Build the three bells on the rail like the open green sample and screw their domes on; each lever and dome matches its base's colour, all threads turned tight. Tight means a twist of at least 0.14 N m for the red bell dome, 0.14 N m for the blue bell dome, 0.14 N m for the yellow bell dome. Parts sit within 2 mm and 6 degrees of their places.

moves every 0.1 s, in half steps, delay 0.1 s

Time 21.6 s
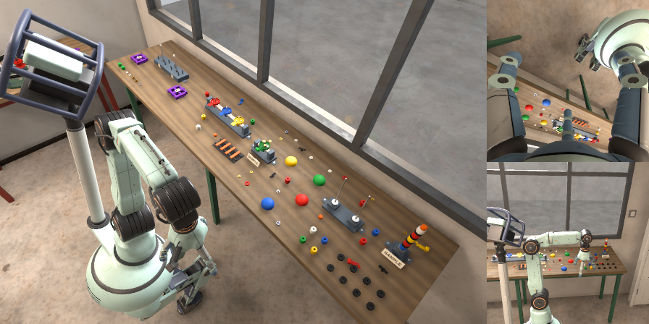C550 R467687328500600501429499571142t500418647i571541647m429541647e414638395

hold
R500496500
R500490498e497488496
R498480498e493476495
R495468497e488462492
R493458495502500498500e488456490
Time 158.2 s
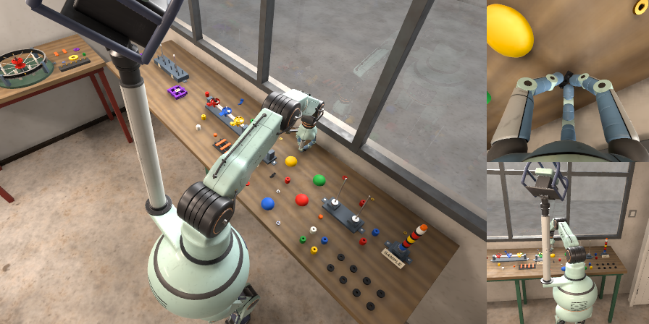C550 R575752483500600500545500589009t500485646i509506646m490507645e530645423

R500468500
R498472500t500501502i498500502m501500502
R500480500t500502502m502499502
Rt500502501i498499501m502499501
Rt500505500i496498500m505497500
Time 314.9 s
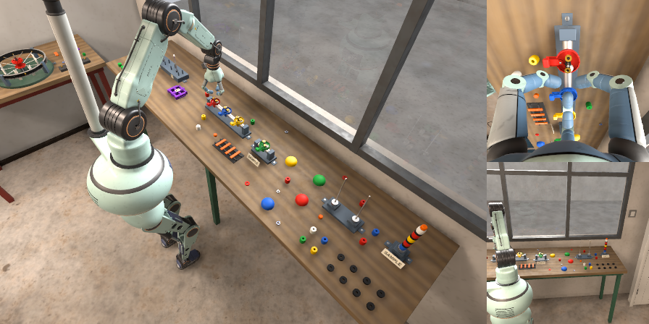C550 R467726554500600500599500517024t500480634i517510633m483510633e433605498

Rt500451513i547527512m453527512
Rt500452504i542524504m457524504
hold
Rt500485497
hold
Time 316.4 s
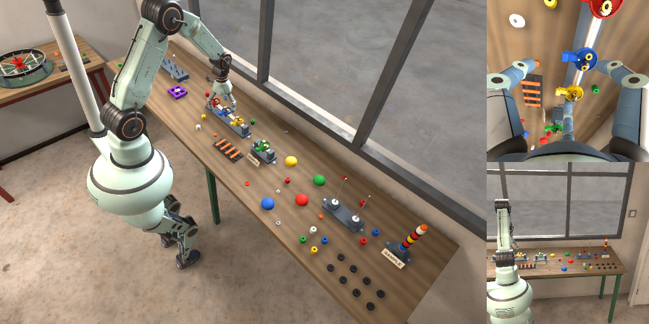C550 R480724522500600501589500546095t500440647i546527646m454527646e438596481

R547496385498454500500t500508500i490494500m510494500
R547496385498454500500t500508500i496497500m504497500
R547498385498454498500t500509500i496498500m504498500
R548500387498454498500t500509500i498499500m502499500
R549502385498452498500t500501500i496498500m503498500
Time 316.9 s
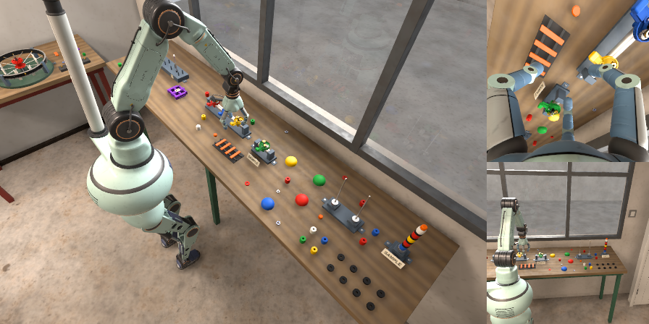C550 R492723491500600501562500579073t500452647i537522647m463522646e443593467

R549502385498452498500t500503500i493496499m507496499
R548502387498454498500i499499500m501499500
R549506385498454498500t500506499i496498499m504497499
R549512385498454498500t500504500i503502501m497502501
R549516385498452498500
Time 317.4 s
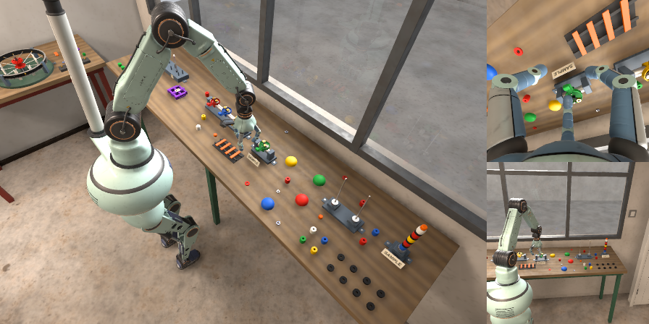C550 R504724463500600501527499596064t500457646i533519646m467519646e448594457

R548520387498452498500
R548526389498454498500i502501500
R546532389496454499500
R546536389496454501500
R546538391498458500500
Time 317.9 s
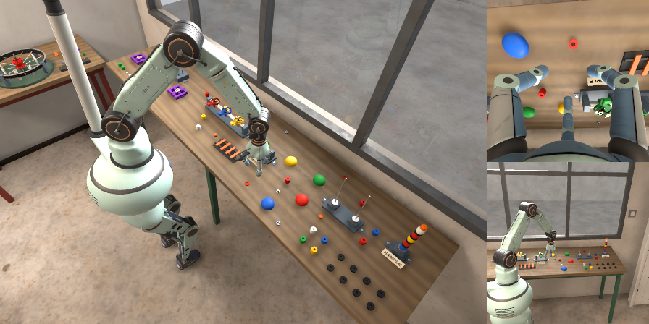C550 R517732430499600501479499598068t500458647i536521647m464521647e462603440

R544536398498466498500
R539532405498476498500
R532526425498488498500
R523520449500496498500
R513510473
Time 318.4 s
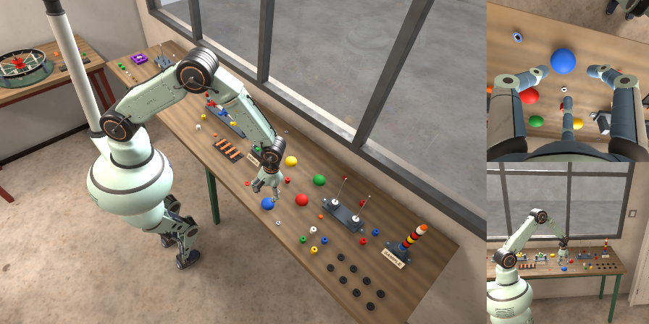C550 R527740407500600501462499592068t500458647i536521647m464521647e470614428

R504504491
hold
hold
hold
hold
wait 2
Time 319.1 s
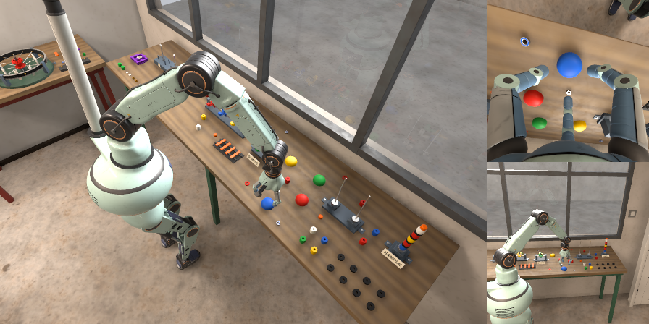C550 R527740406500600500462500592068t500458647i536521647m464521647e470615427

R498518500
R496536499
R496552499
R496556501
R496544501498498500500
